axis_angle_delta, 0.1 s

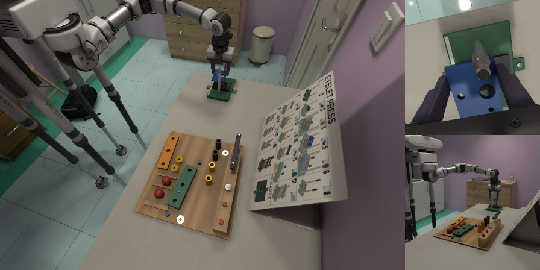R 711 272 90, 1 11 -99, 100 -3 0, 59. Base. Camera 852 -489 639, -19 56 -81, 97 26 -5

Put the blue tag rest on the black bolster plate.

position: 0.0 0.0 -2.8; rotation: -0.08 -0.99 -0.13 0.2; gripper: 4.8
